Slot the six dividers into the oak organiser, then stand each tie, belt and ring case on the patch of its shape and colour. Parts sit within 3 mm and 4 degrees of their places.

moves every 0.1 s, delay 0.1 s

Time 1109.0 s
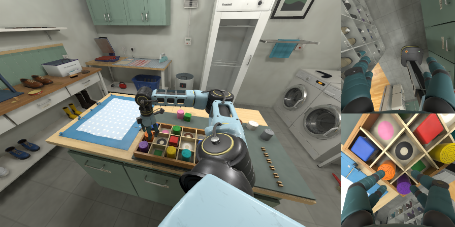C538 R476615360500600500548500412052t519466630i519534631m481534631r481466631e552562346 L393562212500600500553500585112t519566631i519434631m481434631r481566631e413535144 E443538

R550495566500532499500
R550497567501532499500
R550499567501531499500
R551499567501530500500
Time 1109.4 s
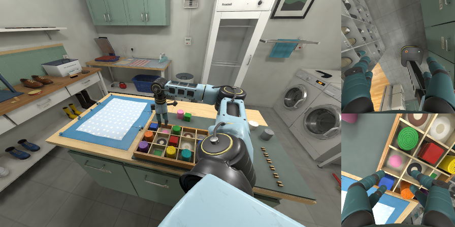C538 R491614381500600499515499401052t519466630i519534631m481534631r481466631e558558343 L393562212500600500553500585112t519566631i519434631m481434631r481566631e413535143 E443538

R551500567501529500500
R550502566501529500500
R549505565501528499500
R545509559501526499500
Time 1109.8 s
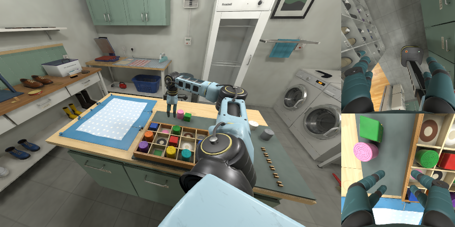C538 R506614402499600499484499401052t519466630i519534631m481534631r481466631e556559344 L393562212500600500553500585112t519566631i519434631m481434631r481566631e413535143 E443538

R540514553501522499500
R532518541501517499500
R523523528
R514521516
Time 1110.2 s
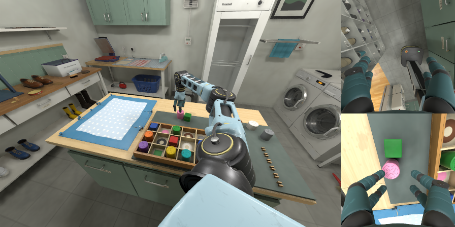C538 R517619417499600499464498407052t519466630i519534631m481534631r481466631e548563346 L393562212500600500553500585112t519566631i519434631m481434631r481566631e413535143 E443538

R507514508502502499500
hold
R501502500
hold
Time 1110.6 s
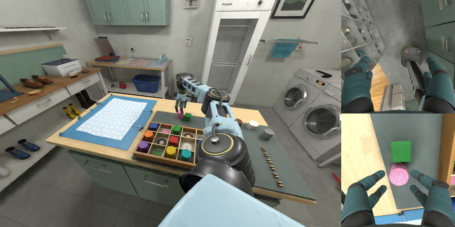C538 R519623419500600500462500408052t519466630i519534631m481534631r481466631e545565347 L393562212500600500553500585112t519566631i519434631m481434631r481566631e413535143 E443538

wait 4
R500498498
hold
R500498497
hold
hold
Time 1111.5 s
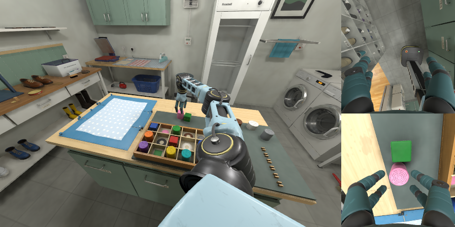C538 R519623419500600500462500408052t519466630i519534631m481534631r481466631e546565347 L393562212500600500553500585112t519566631i519434631m481434631r481566631e413535143 E443538

hold
R500499499
hold
hold
hold
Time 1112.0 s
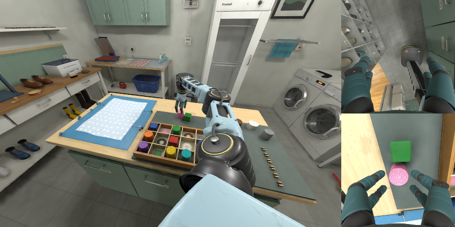C538 R519623419500600500462500408052t519466630i519534631m481534631r481466631e546565347 L393562212500600500553500585112t519566631i519434631m481434631r481566631e413535143 E443538

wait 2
R500506498
R500514498
R500518498
R501517498
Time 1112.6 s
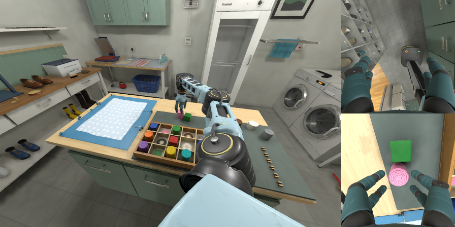C538 R518625419500600500462500408052t519466630i519534631m481534631r481466631e545566347 L393562212500600500553500585112t519566631i519434631m481434631r481566631e413535143 E443538

R501511498500500500500
hold
hold
hold
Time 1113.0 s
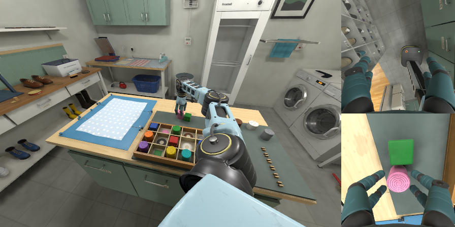C538 R519629418500600500462500408052t519466630i519534631m481534631r481466631e545567347 L393562212500600500553500585112t519566631i519434631m481434631r481566631e413535143 E443538

hold
Rt500510500i500490500m500490500r500510500
Rt500507500i500489499m500489499r500511499
Rt500503500i500496500m500496500r500504500
Rt500504500i500496500m500496500r500504500
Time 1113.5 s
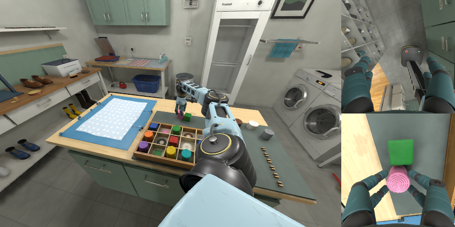C538 R519629418500600500462500408037t519472631i519526630m481527630r481473631e545567347 L393562212500600500553500585112t519566631i519434631m481434631r481566631e413535143 E443538

Rt500509498i500487497m500486497r500514497
Rt500520494i500471489m500470489r500530489
Rt500521492i500468485m500467485r500534485
Rt499513496i500479492m500477491r500524491
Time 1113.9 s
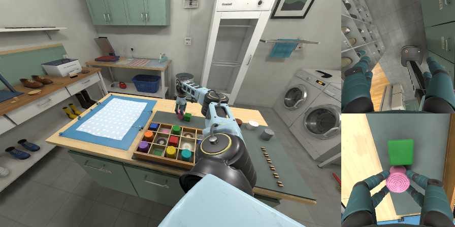C538 R519629418500600500462500408029t519477629i519522630m481523630r481476631e545567347 L393562212500600500553500585112t519566631i519434631m481434631r481566631e413535143 E443538

R500495499t499509498i500484495m500483494r500519494
R500488499t499507498i500486496m500485495r500517495
R500479499i500488496m500486495r500515495
R500469498t500507498m500486496
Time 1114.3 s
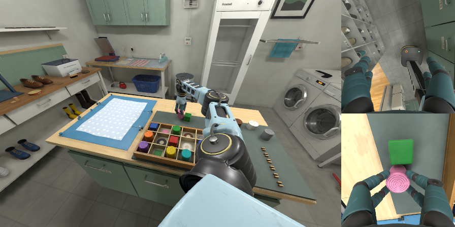C538 R518627419500600500462500408030t519477630i519522630m481524630r481475631e545566347 L393562212500600500553500585112t519566631i519434631m481434631r481566631e413535143 E443538

R498461495t500506499i500489497m500487497r500515496
R495455489r500514496
R487454478i500488496m500486495r500515495
R477459464t499508498i500485496m500484495r500518495
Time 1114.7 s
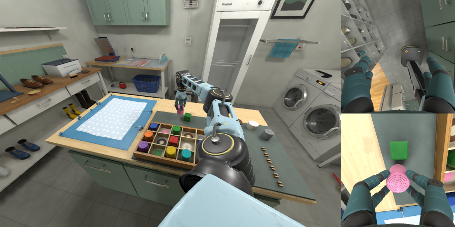C538 R517614416500600500462500408030t519476630i519523630m481524631r481475631e549562346 L393562212500600500553500585112t519566631i519434631m481434631r481566631e413535143 E443538

R468468451t499509498i500484495m500482494r500519494
R463479443t499510497i500483494r500520493
R461490439i500484494r500519493
R460499437t500509497i500485495m500483494r500518494
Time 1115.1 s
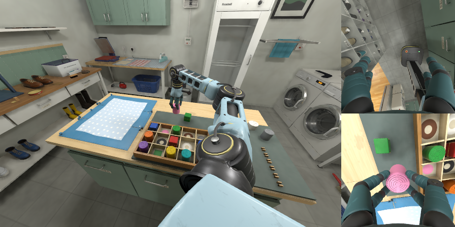C538 R506606401501600502462502408029t519477630i519522630m481524630r481476631e557558343 L393562212500600500553500585112t519566631i519434631m481434631r481566631e413535143 E443538

R460509438
R462519441
R468529450
R477538463t499509498i500484495m500482494r500519494
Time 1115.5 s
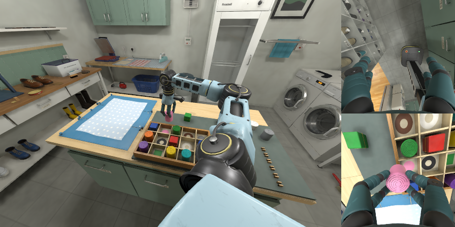C538 R495611384501600501462502408029t519477630i519522630m481524630r481476631e559557342 L393562212500600500553500585112t519566631i519434631m481434631r481566631e413535144 E443538

R486542477
R494541488
R498535494
R500527497
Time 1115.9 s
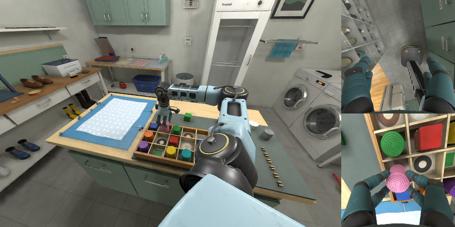C538 R491623378501600500462500408029t519477630i519522630m481524630r481476631e558558343 L393562212500600500553500585112t519566631i519434631m481434631r481566631e413535143 E443538

R500518498
Rt499508498i500485495m500483495r500518494
Rt499504499i500491498m500490497r500511497
hold
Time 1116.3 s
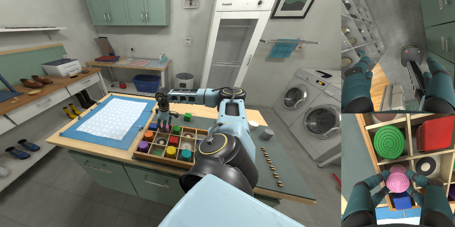C538 R491628378500600500462500408030t519476630i519523630m481524630r481475631e558559343 L393562212500600500553500585112t519566631i519434631m481434631r481566631e413535143 E443538

Rr500512497
Rt500505499i500490497m500488497r500513496
Rt500506499i500489497r500514496
hold
hold
Rr500513496
hold
Rt499505499i500491497m500489497r500512497
Rt499504499
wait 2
Rt500502500i500496499m500495499r500506499
Rt500501500i500500501m500501500r500501500
Rt500498500i500502500m500502500r500498500
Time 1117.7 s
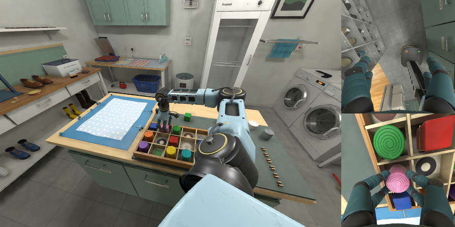C538 R491628378500600500462500408032t519476631i519524630m481525631r481475631e558559343 L393562212500600500553500585112t519566631i519434631m481434631r481566631e413535143 E443538

Rt500496500i500504500m500504500r500496500
Rt500489500i500512500m500510500r500489500
Rt500485500i500516500m500513500r500486500
Rt500490500i500511500m500510500r500490500
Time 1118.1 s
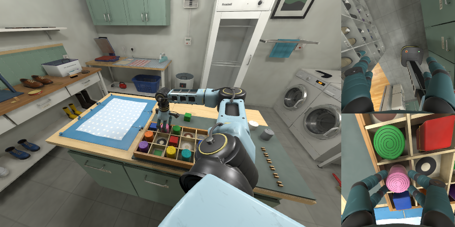C538 R491628378500600500462500408050t519466631i519533631m481533631r481466631e558559343 L393562212500600500553500585112t519566631i519434631m481434631r481566631e413535143 E443538

R501499499m500505500r500495500
Ri500501500r500499500
hold
R501494500
R503486501
R508476505
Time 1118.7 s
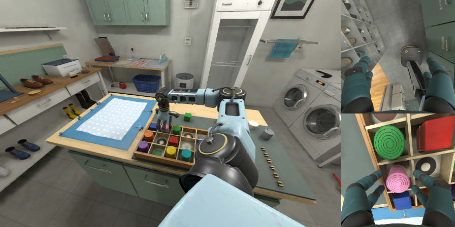C538 R491627378500600500462500408060t519462631i519538631m481538631r481462631e558559343 L393562212500600500553500585112t519566631i519434631m481434631r481566631e413535143 E443538

R517469512500499500500
R529467522
R542471533
R550479540500499500500
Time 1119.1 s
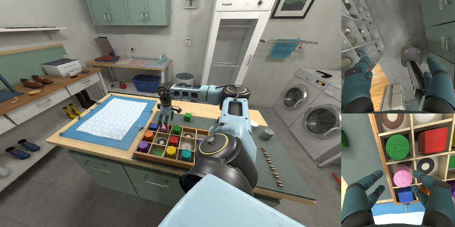C538 R497618383500600500463500407060t519462631i519538631m481538631r481462631e562555341 L393562212500600500553500585112t519566631i519434631m481434631r481566631e413535144 E443538

R553487542500499500500
R555494543500498500500
R557500545
R558505545
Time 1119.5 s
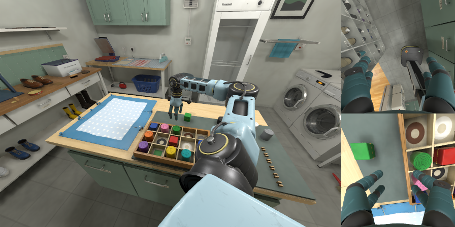C538 R512614396499600499464499407060t519462631i519538631m481538631r481462631e564553340 L393562212500600500553500585112t519566631i519434631m481434631r481566631e413535143 E443538

R554511541501499499500
R544518533
R531523523
R519522514
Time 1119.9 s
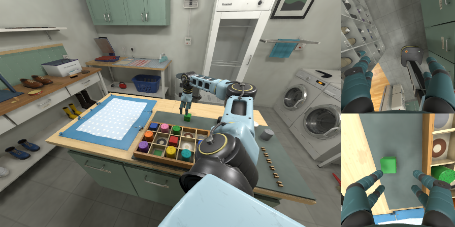C538 R528618409499600499465499406060t519462631i519538631m481538631r481462631e562555341 L393562212500600500553500585112t519566631i519434631m481434631r481566631e412535143 E443538

R510515507
hold
hold
hold
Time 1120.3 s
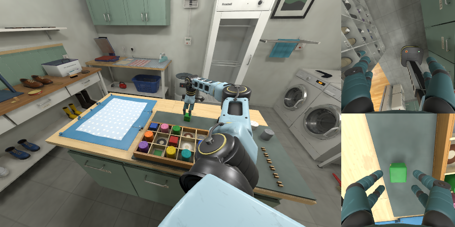C538 R532623412500600500465500406060t519462631i519538631m481538631r481462631e561557342 L393562212500600500553500585112t519566631i519434631m481434631r481566631e413535143 E443538

hold
hold
hold
R500499498
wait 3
R499506498500499500500
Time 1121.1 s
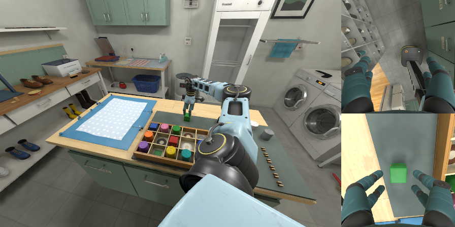C538 R532623412500600500465500406060t519462631i519538631m481538631r481462631e561557342 L393562212500600500553500585112t519566631i519434631m481434631r481566631e413535143 E443538

R499512498
R499517498
R500518499
R500516499
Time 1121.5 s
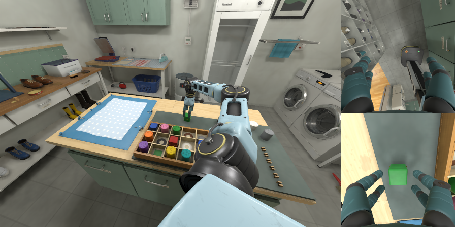C538 R531628412500600500466500406060t519462631i519538631m481538631r481462631e560558342 L393562212500600500553500585112t519566631i519434631m481434631r481566631e413535143 E443538

R500513499
hold
hold
hold
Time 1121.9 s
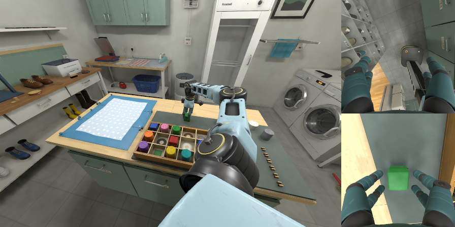C538 R531631412500600500466500406060t519462631i519538631m481538631r481462631e559559342 L393562212500600500553500585112t519566631i519434631m481434631r481566631e413535143 E443538

hold
Rt500506500i500494500m500495500r500506500
Rt500511500i500490500r500511500
Rt500505500i500495500m500495500r500506500
Rt500505500i500495500m500495500r500505500
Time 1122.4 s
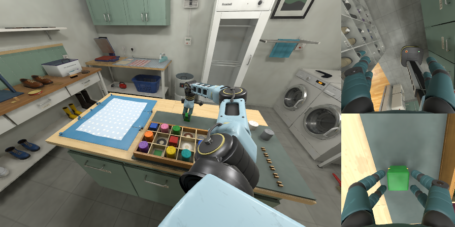C538 R531631412500600500466500406046t519469631i519532631m481534631r481469631e559559342 L393562212500600500553500585112t519566631i519434631m481434631r481566631e413535143 E443538

Rt500503500i500496500m500495500r500503500
Rm500495500r500503500
Rt500505499i500491499m500492499r500509498
Rt500515496i500476493m500478494r500524493
R500498498t500523492i500465486m500466487r500535486
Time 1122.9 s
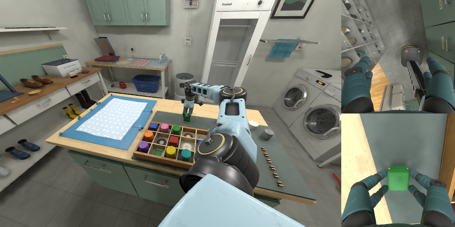C538 R531631412500600500466500406042t519471631i519529631m481530631r481471631e559559342 L393562212500600500553500585112t519566631i519434631m481434631r481566631e413535143 E443538

R500492498t500519494i500469489m500471490r500530489
R501483498t500515496i500474491m500475492r500525491
R501471499t500512497i500478493m500479494r500521493
R500462498500499500500t500511498i500480495m500482495r500518495
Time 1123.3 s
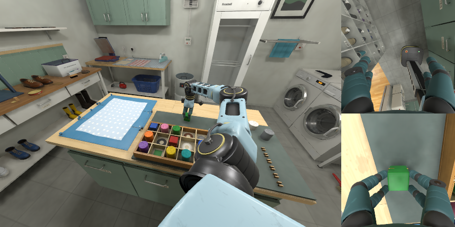C538 R531629411500600500466500406040t519473630i519529631m481529631r481473631e560558342 L393562212500600500553500585112t519566631i519434631m481434631r481566631e413535143 E443538

R497454494500495500500t500510498i500482495m500483495r500517495
R493451488500488500500t500509498i500483495m500484496r500516496
R486454477500479500500i500484496m500485496r500515496
R479461467500471500500
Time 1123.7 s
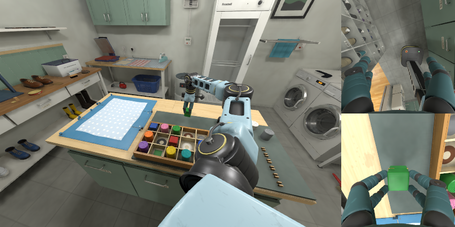C538 R530615410500600500472500404040t519472630i519529631m481529631r481472631e563553340 L393562212500600500553500585112t519566631i519434631m481434631r481566631e413535143 E443538

R473471458500466500500m500486497
R469479452500463501500
R467487448499462501500
R465492445499461501500
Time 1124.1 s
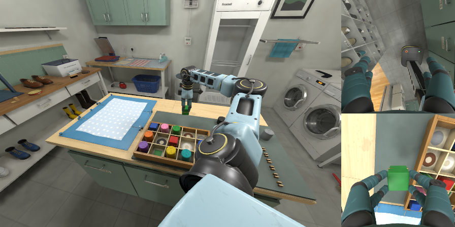C538 R522606398501600501507501400041t519472630i519529631m481529631r481472631e569547336 L393562212500600500553500585112t519566631i519434631m481434631r481566631e413535144 E443538

R464496443499461500500
R463499442499462500500e506498495
R462500441499462500500
R460500440499462500500
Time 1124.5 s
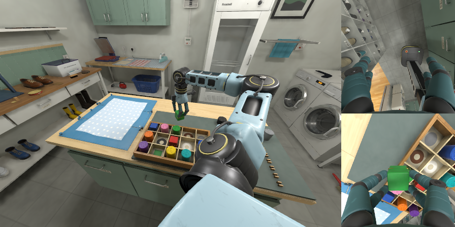C538 R511605381501600501547501412041t519472630i519529631m481529631r481472631e571545334 L393562212500600500553500585112t519566631i519434631m481434631r481566631e413535144 E443538

R460500439499461500500
R459502438499461500500
R459505437498461501500
R459509436498462501500
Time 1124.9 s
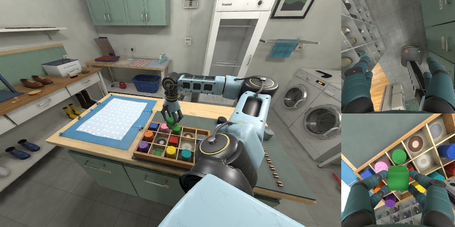C538 R499605363501600501578500438041t519472630i519529631m481529631r481472631e569547336 L393562212500600500553500585112t519566631i519434631m481434631r481566631e413535144 E443538

R460518438498464501500
R463527443499467500500
R472538456499477501500
R482544471499486501500
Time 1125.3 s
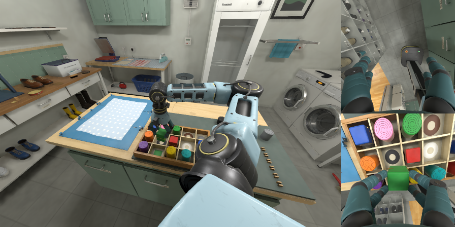C538 R486611345501600501596499471041t519472630i519529631m481529631r481472631e561555341 L393562212500600500553500585112t519566631i519434631m481434631r481566631e413535144 E443538

R491545484
R497541492
R500534496
R501525498
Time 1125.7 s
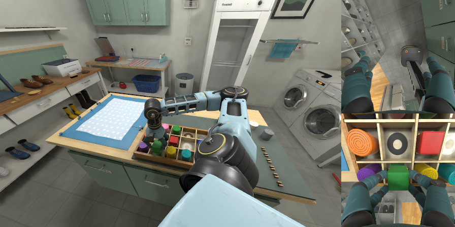C538 R483625339500600500598500479041t519472630i519529631m481529631r481472631e559559343 L393562212500600500553500585112t519566631i519434631m481434631r481566631e413535144 E443538

R501515499
hold
hold
hold
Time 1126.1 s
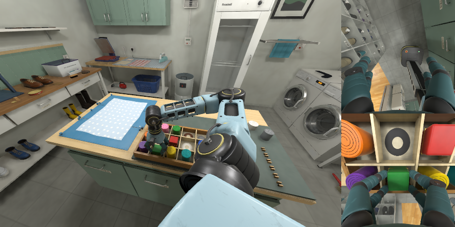C538 R483630339500600500598500479041t519472630i519529631m481529631r481472631e558560343 L393562212500600500553500585112t519566631i519434631m481434631r481566631e413535144 E443538

hold
hold
hold
R501500500
hold
hold
R501500500
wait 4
R500499500
R500499500500501500500
R500500500
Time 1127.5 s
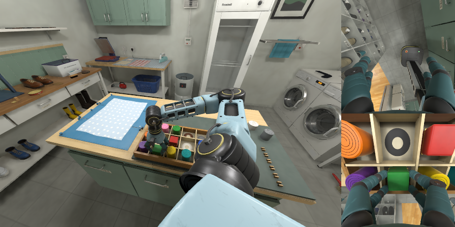C538 R483630339500600500598500479041t519472630i519529631m481529631r481472631e558560343 L393562212500600500553500585112t519566631i519434631m481434631r481566631e413535144 E443538

R500501499
R500501499501501500500
hold
hold
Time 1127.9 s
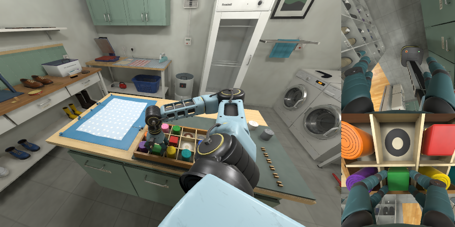C538 R483630339500600500598500478041t519472630i519529631m481529631r481472631e558560343 L393562212500600500553500585112t519566631i519434631m481434631r481566631e413535144 E443538

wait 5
Rt500504499i500492498m500492498r500508498
Rt500499500i500499500m500499500r500499500
R501500499t500498500i500502500m500502500r500498500
Rt500497500i500504500m500504500r500496500
Ri500503500
Rt500498500r500498500
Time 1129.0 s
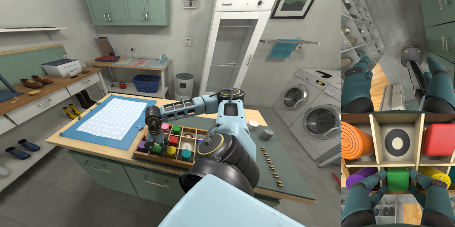C538 R483630339500600500597500478047t519469630i519532631m481533631r481468631e558560343 L393562212500600500553500585112t519566631i519434631m481434631r481566631e413535144 E443538

Rm500501500r500498500
Ri500501500
R501494500t500499501
R502486500500501500500
R507475503500504500500
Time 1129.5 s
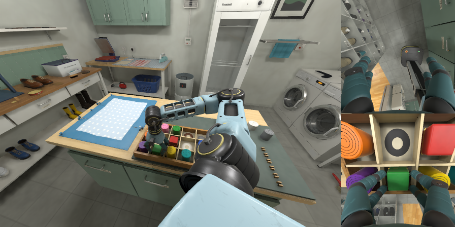C538 R483629339500600500597500478050t519467631i519533631m481533631r481467631e558560343 L393562212500600500553500585112t519566631i519434631m481434631r481566631e413535144 E443538

R517467508500510500500t500499500
R531464517500516500500
R547468526500523500500e539457471
R561475534499527500500e544454461
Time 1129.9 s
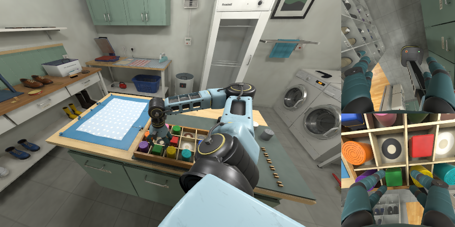C538 R490619344500600501593500464051t519466631i519533631m481533631r481467631e566550339 L393562212500600500553500585112t519566631i519434631m481434631r481566631e413535144 E443538

R570484539499530500500
R575490541500530500500
R576495542500530500500
R577497543500529500500
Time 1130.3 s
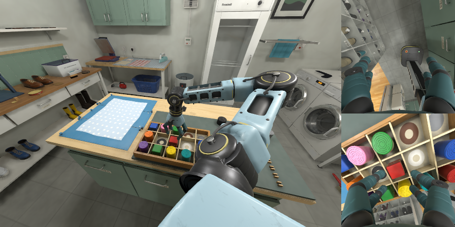C538 R512615357499600500577500437051t519466631i519533631m481533631r481467631e578537325 L393562212500600500553500585112t519566631i519434631m481434631r481566631e412535144 E443538

R577498543500529499500e517485469
R578499543501528499500
R578499543501527499500
R578499543501527499500
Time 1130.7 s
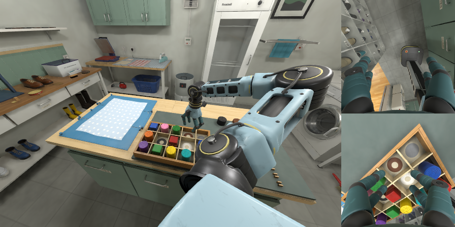C538 R535614370499600500554500416051t519466631i519533631m481533631r481467631e583533316 L393562212500600500553500585112t519566631i519434631m481434631r481566631e412535144 E443538

R578500542500526499500
R578500542500526499500e501507504
R577500542500525499500e499512510
R577502542501525498500e496516516
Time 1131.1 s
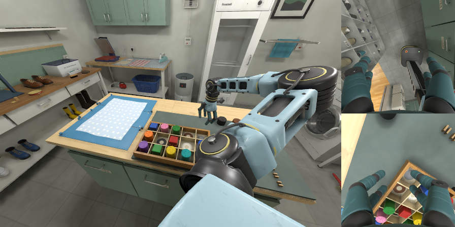C538 R559614384499600499529500404051t519466631i519533631m481533631r481467631e583535316 L393562212500600500553500585112t519566631i519434631m481434631r481566631e412535144 E443538

R575504542501524498500
R571508539501523498500
R563513535501520499500
R550518528501515499500
